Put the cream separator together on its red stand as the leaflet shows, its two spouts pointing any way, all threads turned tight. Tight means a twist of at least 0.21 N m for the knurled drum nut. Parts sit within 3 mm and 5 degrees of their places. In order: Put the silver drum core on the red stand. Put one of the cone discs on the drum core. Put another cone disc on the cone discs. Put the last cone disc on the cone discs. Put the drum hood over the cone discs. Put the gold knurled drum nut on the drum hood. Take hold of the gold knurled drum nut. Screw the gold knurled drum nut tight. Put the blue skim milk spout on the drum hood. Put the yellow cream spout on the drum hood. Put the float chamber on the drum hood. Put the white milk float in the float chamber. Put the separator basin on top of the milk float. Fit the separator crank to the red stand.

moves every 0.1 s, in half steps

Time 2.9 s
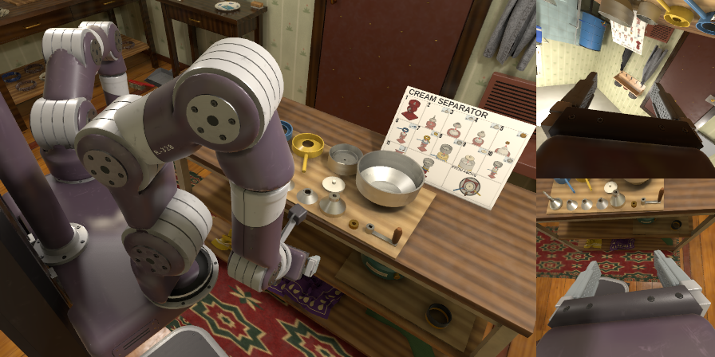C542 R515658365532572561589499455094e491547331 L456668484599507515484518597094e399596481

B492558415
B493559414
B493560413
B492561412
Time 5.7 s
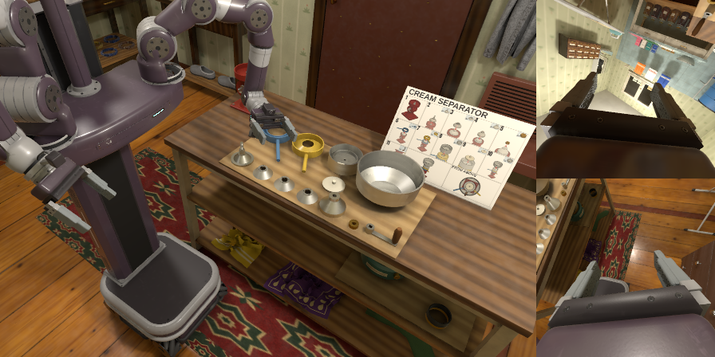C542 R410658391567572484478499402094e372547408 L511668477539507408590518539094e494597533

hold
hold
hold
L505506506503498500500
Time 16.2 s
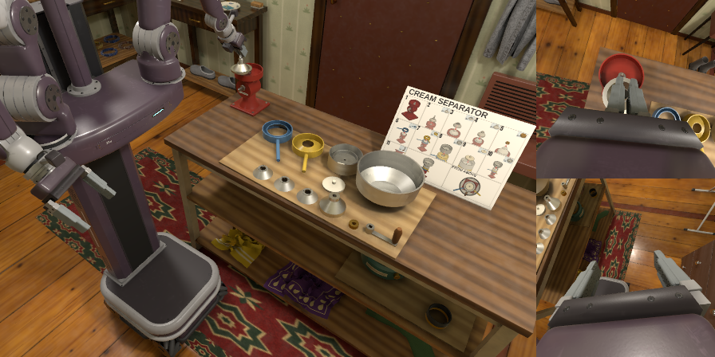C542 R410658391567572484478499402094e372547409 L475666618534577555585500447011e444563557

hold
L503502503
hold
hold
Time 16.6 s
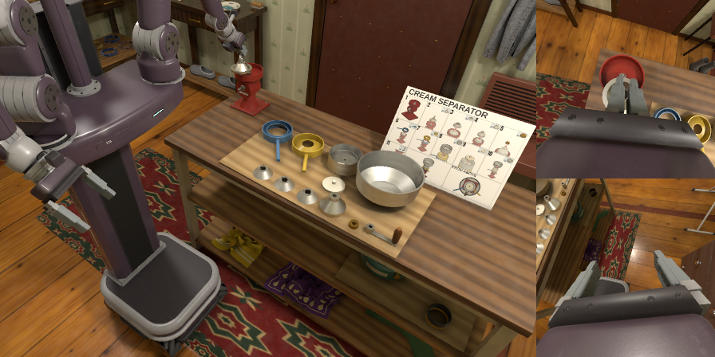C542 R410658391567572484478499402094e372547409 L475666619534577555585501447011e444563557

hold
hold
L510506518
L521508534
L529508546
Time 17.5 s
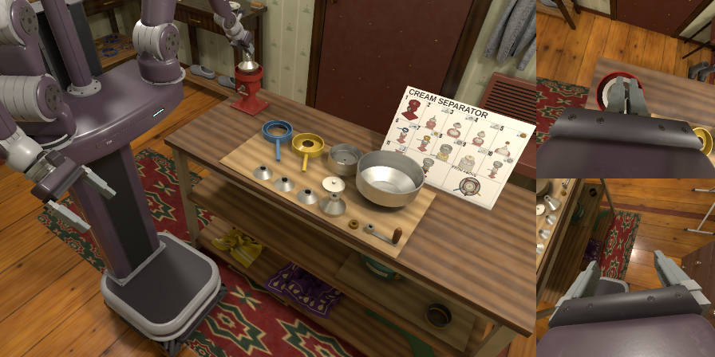C542 R410658391567572484478499402094e372547408 L481669630534577554585500447011e447569564

hold
hold
hold
hold
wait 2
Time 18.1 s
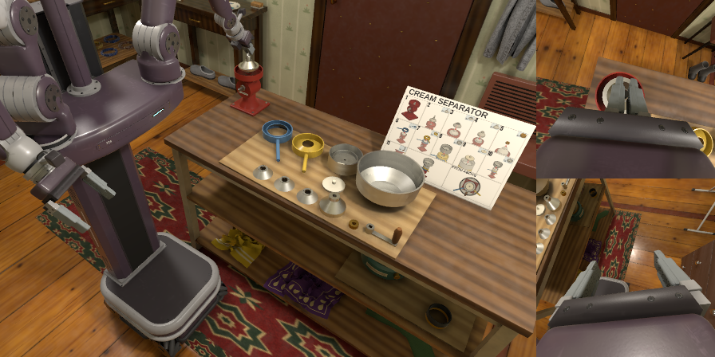C542 R410658391567572484478499402094e372547409 L481669631534577555585500447011e448570565

L503502503
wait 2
L503504503
L503508503
L503510503
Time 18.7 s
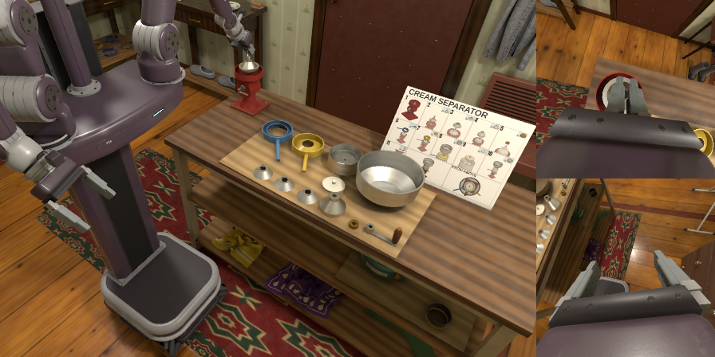C542 R410658391567572484478499402094e372547408 L481670631534577555585500447011e448570565

L501510502
L503510500500506500500
L506512500500518500500
L507514502500526500500
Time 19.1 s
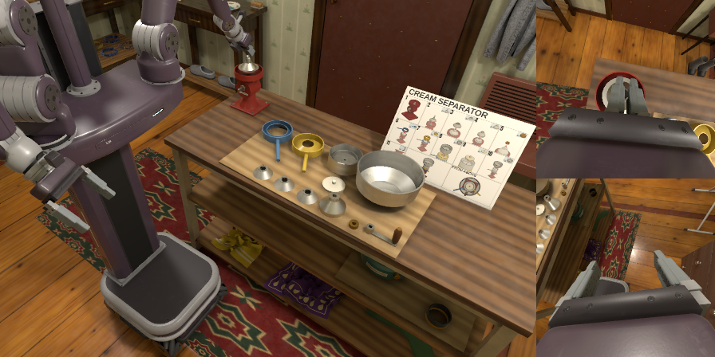C542 R410658391567572484478499402094e372547408 L482672630538577552580500440011e448571567

L507510502500528500500
L506506500500528500500
L506506500502528499500
L506510500500530500500
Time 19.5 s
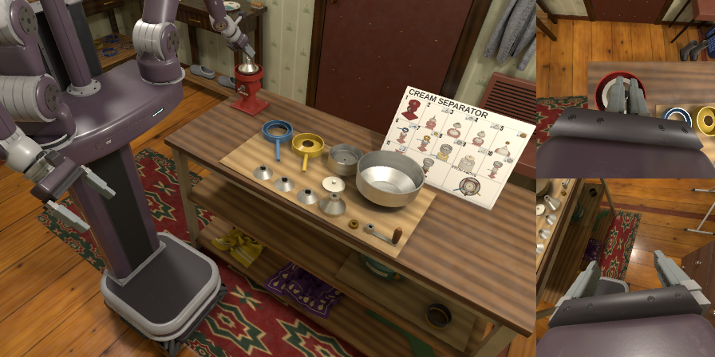C542 R410658391567572484478499402094e372547408 L482672630548576543567500425011e445571572

L506510500500530500500
L506510500500530503500
L506506500501528502500
L506508500501528502500
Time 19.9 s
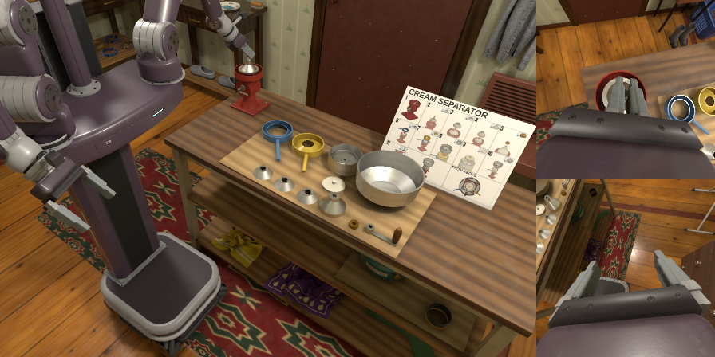C542 R410658391567572484478499402094e372547409 L483673629556576532550500413011e443572576

L506508500500530500500
L506508500500530500500
L506508500501530502500
L506508500501530502500
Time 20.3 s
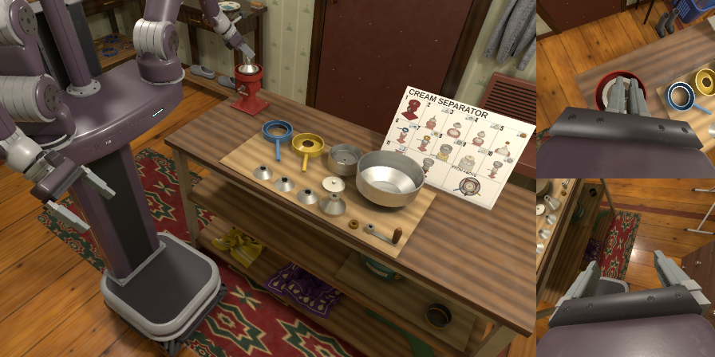C542 R410658391567572484478499402094e372547409 L483673628562576519530500405011e441574579

L506508500501530502500
L506508500501528502500
L504508502501528502500
L504506502501528502500
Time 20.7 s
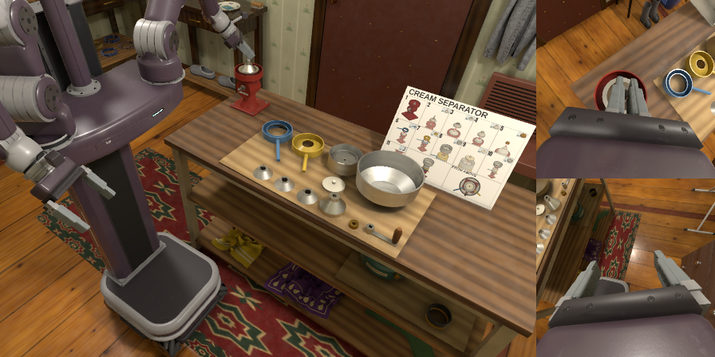C542 R410658391567572484478499402094e372547409 L483674627564577506510499400011e439577582

L504504502500528500500
L506506500503530500500
L506506500503530500500
L505508503502524499500
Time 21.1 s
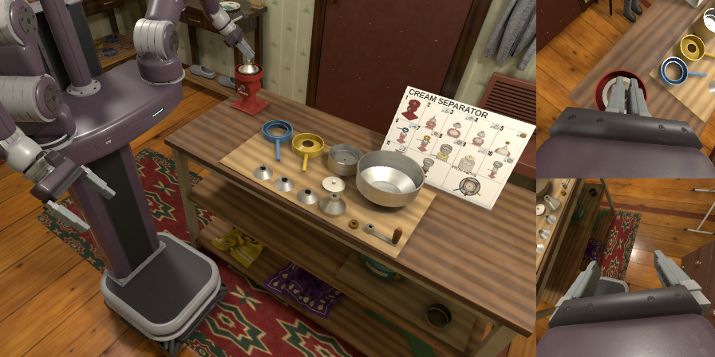C542 R410658391567572484478499402094e372547409 L483674626564577492489499401011e439582585

L505508503
hold
hold
hold
L503504503500500500500
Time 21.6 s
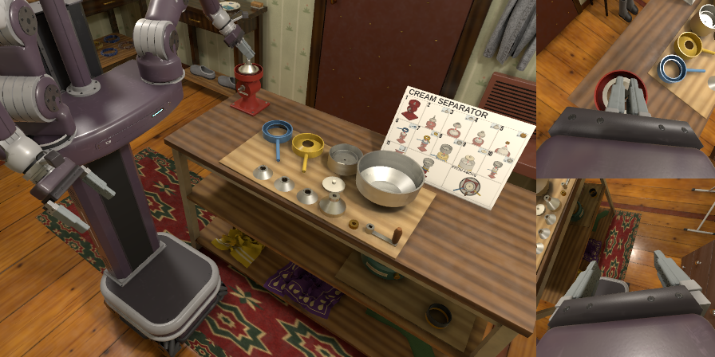C542 R410658391567572484478499402094e372547409 L483674626564576491486500401011e439583586

hold
hold
hold
L501502502
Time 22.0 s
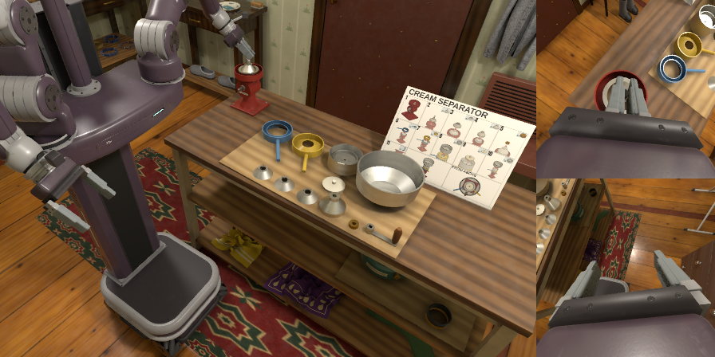C542 R410658391567572484478499402094e372547409 L483674626564576491486500401011e439583585

hold
hold
hold
hold
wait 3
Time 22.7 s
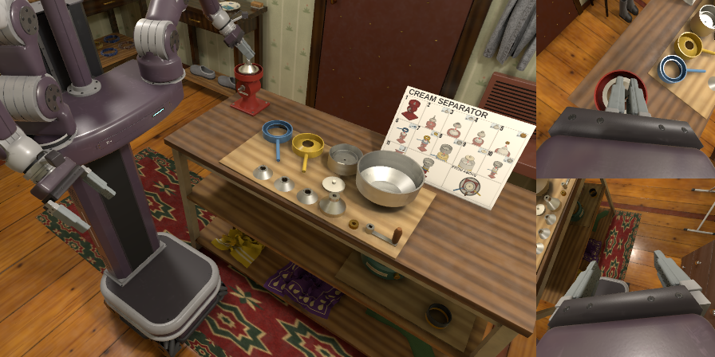C542 R410658391567572484478499402094e372547408 L483674626564576491487500401011e439582585

L501504502500500500533
hold
hold
L504502505
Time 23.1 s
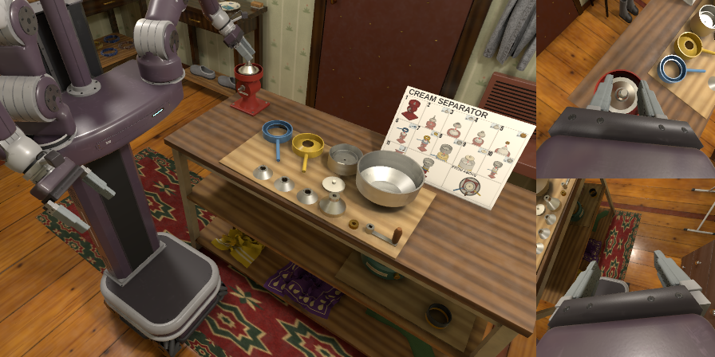C542 R410658391567572484478499402094e372547408 L482674626564576491487500401044e438582585

hold
hold
hold
L492486506500500503500
L481468506
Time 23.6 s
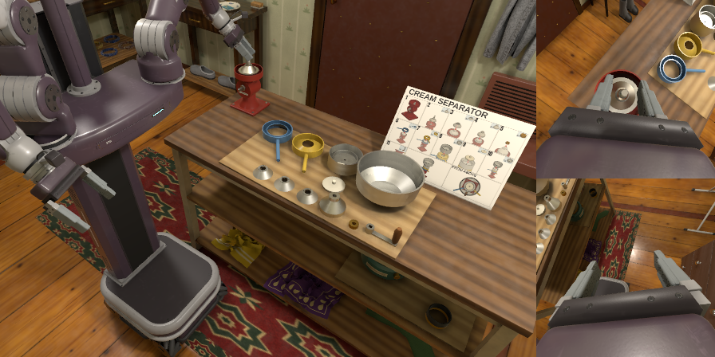C542 R410658391567572484478499402094e372547408 L482672626564576491487500401044e438582585

L474456491
L474460467499502498500
L491486434499506498500
L512516406500508497500
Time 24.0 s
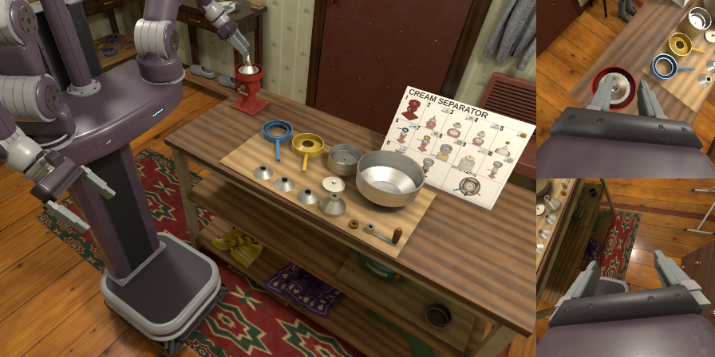C542 R409658391567572484478499402094e372547408 L477665619564576491485500401044e435572581

L523532391499510496500
L524534390497512497500
L524534390497514497500
L523534388497516497500
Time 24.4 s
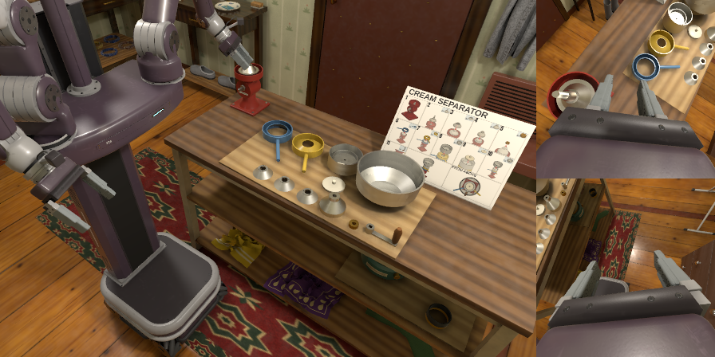C542 R410658391567572484478499402094e372547409 L482670596566574486478501403044e439568575

L523532388497518497500
L523532388497520497508
L522532387497522497500
L522534387497526497500
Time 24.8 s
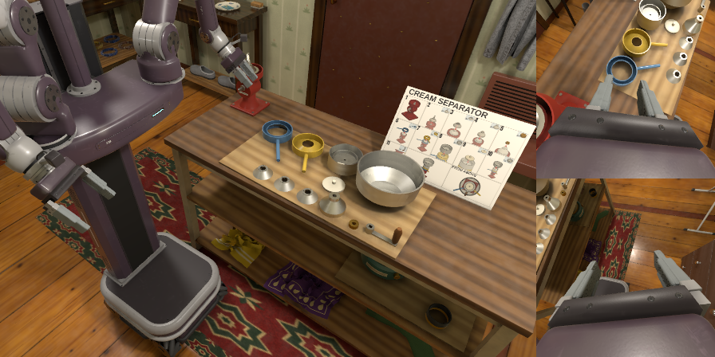C542 R410658391567572484478499402094e372547409 L487676572565572476465501406044e445569571

L522532387497528497500
L522532387497530497500
L519534387497532497500
L519538387496534495500
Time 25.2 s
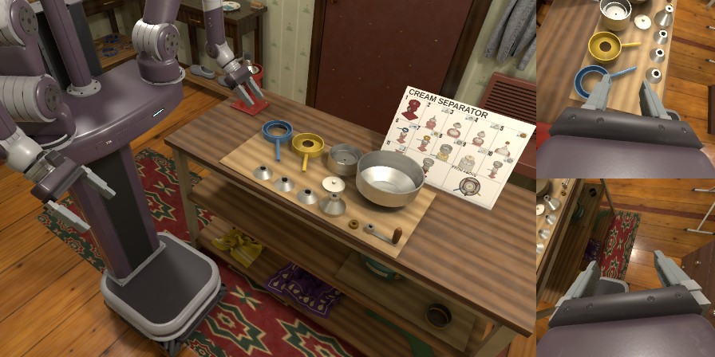C542 R410658391567572484478499402094e372547409 L491683548560571462446501416052e455574567

L519546392496534495500
L518556398497534497500
L515570406496530498500
L512582419495526497500
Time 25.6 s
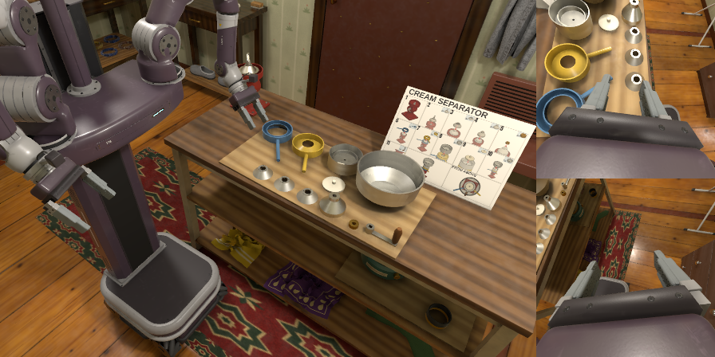C542 R410658391567573484478499402094e372547409 L494693526551568447428500431052e468586560

L511592433495520497500
L509596445497516497500
L507586459497512497500
L505566472499508498500
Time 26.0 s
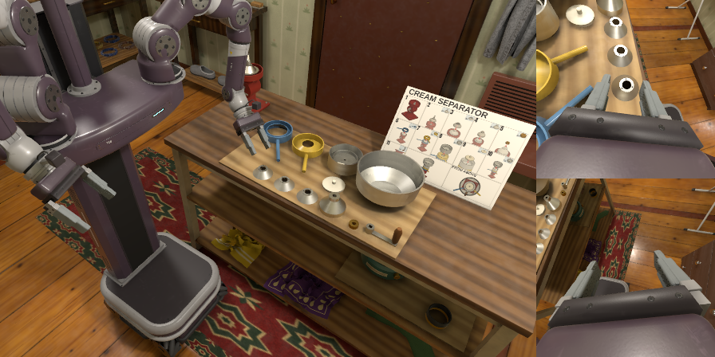C542 R410658391567573484478499402094e372547409 L496712514545565439419500441052e477606555

L504540486
L503520497
hold
hold
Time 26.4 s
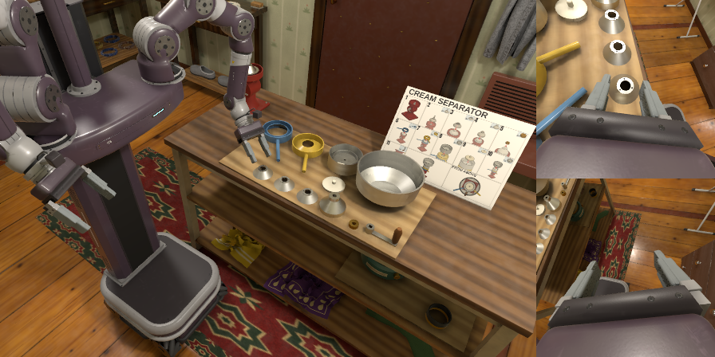C542 R410658391567573484478499402094e372547409 L497717511544565438418500442052e478612553

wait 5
L500504503
hold
hold
L501502502
hold
L502506499
L507518489497500500500
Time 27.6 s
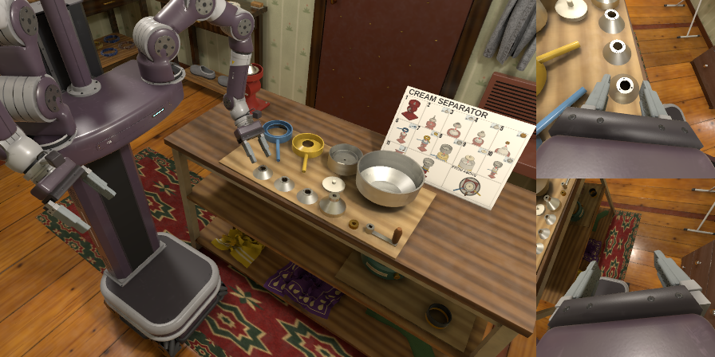C542 R410658391567573484478499402094e372547409 L496717511544566439419500442052e478612553

L512532480496500498500
L513534481
L511530485499498498500
L508518494
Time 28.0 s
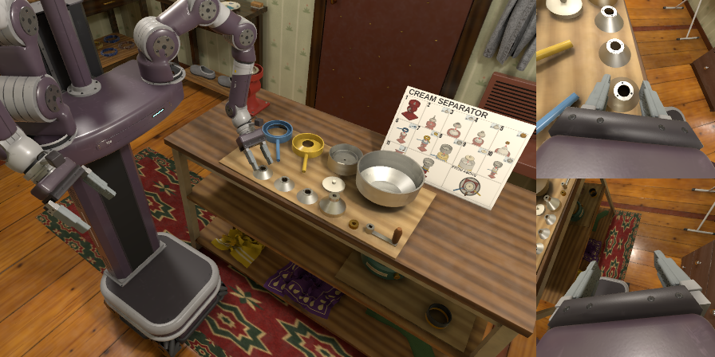C542 R410658391567573484478499402094e372547409 L499723507545564437419500442052e480619549

L502508499
hold
L501502504500500500480
hold
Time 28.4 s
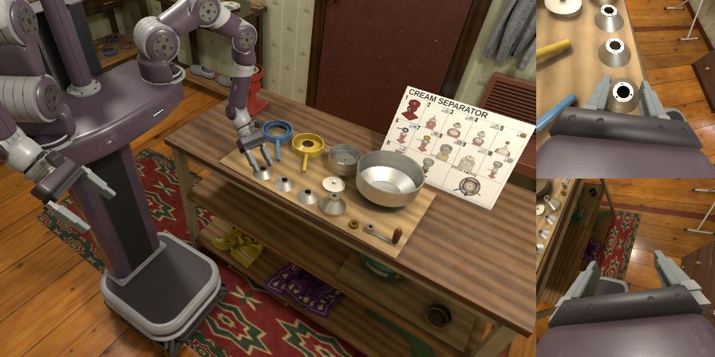C542 R410658391567573484478499402094e372547409 L499723507545564438419500441038e480619549

hold
L501508502
hold
L501508502500500500497
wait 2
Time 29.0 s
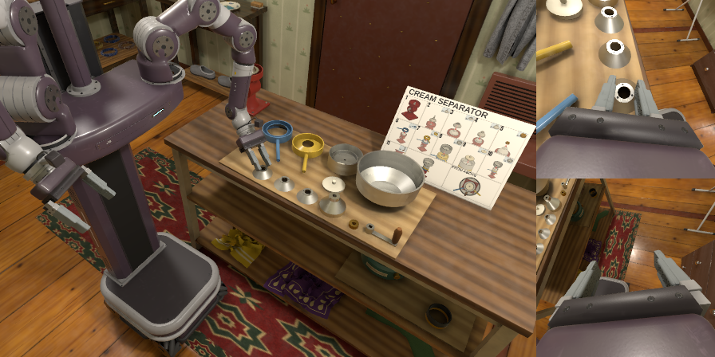C542 R410658391567572484478499402094e372547409 L499723507545563437419500441034e480619549

L501484504501500502500
L501460510503500503500
L499438530501492502500
L496432548501480502500
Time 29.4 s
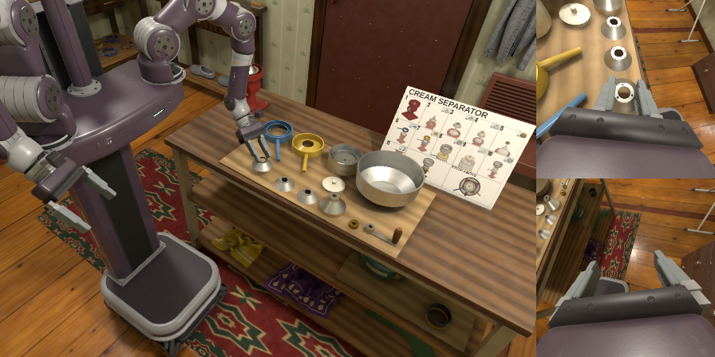C542 R410658391567573484478499402094e372547409 L498713511547565440422500438034e479610551

L495440565500470500500
L495456575500464500500
L495464580500462500500e453458540
L496464582500460500500
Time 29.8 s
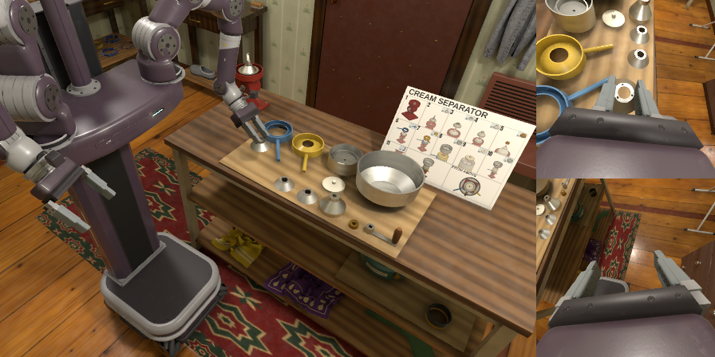C542 R410658391567572484478499402094e372547408 L497703526561565455440500420034e470599559

L495464583500460500500
L493464585498460501500
L495464586499460498500
L493462587500460500500
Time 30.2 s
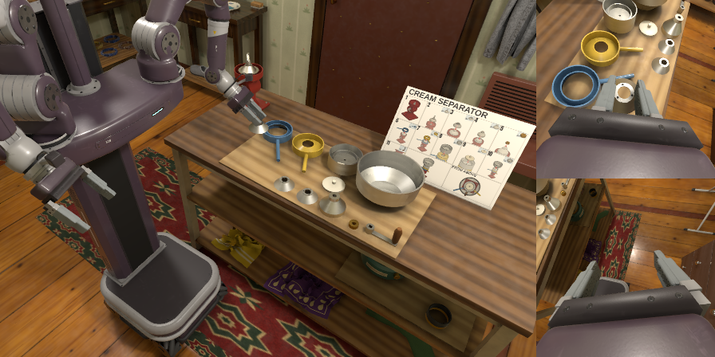C542 R410658391567572484478499402094e372547408 L495694543572565474466500406034e460591566

L493462590500458500500
L493460593500458500500
L490458596500460500500
L488456600500460500500
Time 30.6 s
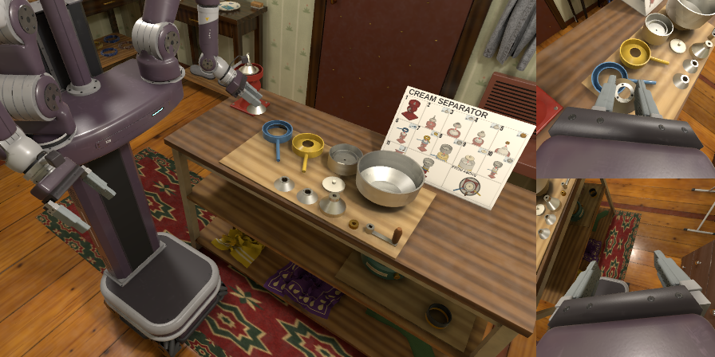C542 R410658391567572484478499402094e372547408 L493685562576565496494500400034e452581568

L488454603500460500500
L487452605500458500500
L486450610500458500500
L487448611500460500500
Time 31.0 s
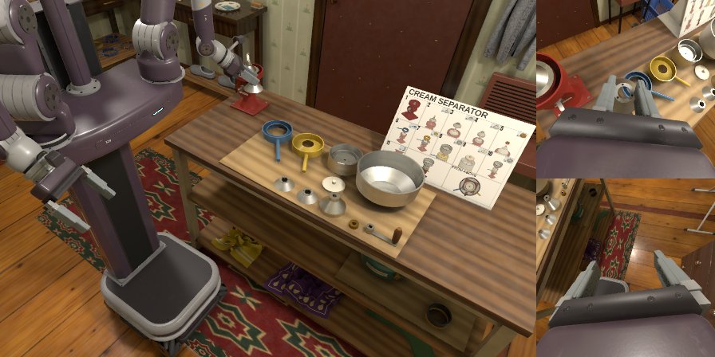C542 R410658391567572484478499402094e372547408 L489674583574565517523500403034e445571567

L485448612500462500500
L485448612500464500500
L484452614500464500500
L482458615500466500500
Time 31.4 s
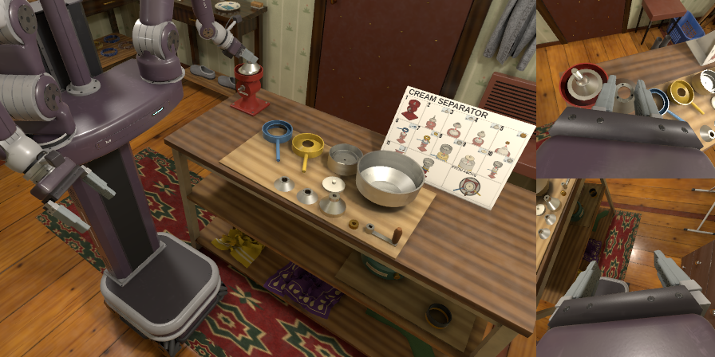C542 R410658391567572484478499402094e372547408 L486665603569565533544499410034e441563565

L481470616501466502500
L484482611501470502500
L487494590500476500500
L492500565502482499500
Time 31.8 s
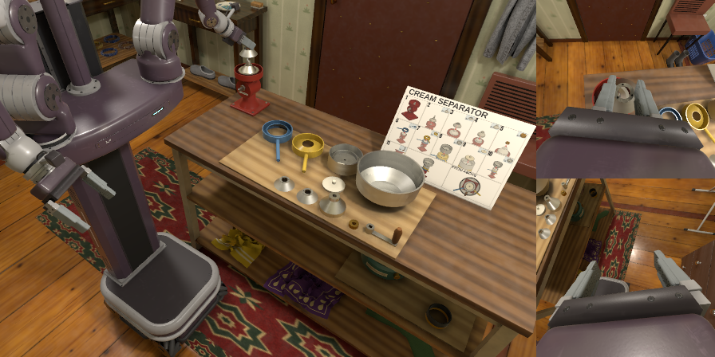C542 R410658391567572484478499402094e372547408 L482660626560565547563499422034e440563568

L496502535
L499502514501496502500
hold
hold
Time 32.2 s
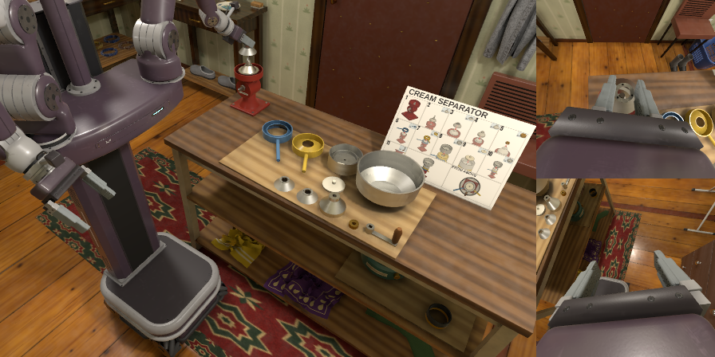C542 R410658391567572484478499402094e372547408 L481660628558565549565500424034e440564569

L504522505
L504542505
L505552503502500499500
L503552503
